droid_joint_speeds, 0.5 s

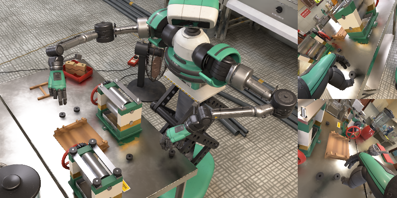R joints 86 36 -69 60 102 -71 -47, 639 -175 106, 0 1 -100, 41 91 0, 34, tips 15 22 125, 23 71 126, 6 71 125, -10 40 66, -21 39 60. L joints 113 108 -117 138 80 -48 -4, 360 290 46, 0 0 -100, -83 56 0, 40, tips 15 -19 124, 24 -74 125, 6 -74 126, -10 -40 66, -22 -39 60. Torso joints 239. Base. Camera 1174 1072 1183, -50 -60 -62, -80 60 7

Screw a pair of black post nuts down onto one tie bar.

[-0.15, -0.11, 0.03, -0.22, -0.01, 0.06, -0.25, 0.65, 0.000, 0.000, 0.000, 0.000, 0.000, 0.000, 0.000, 0.000, 0.000, 0.000, 0.000, 0.000, 0.000, 0.000, 0.000, 0.00, 0.00, 0.00, 0.00, 0.00, 0.00, 0.00, 0.58, 0.000, 0.000, 0.000, 0.000, 0.000, 0.000, 0.000, 0.000, 0.000, 0.000, 0.000, 0.000, 0.000, 0.000, 0.000, 0.000, 0.000, 0.000, 0.000]
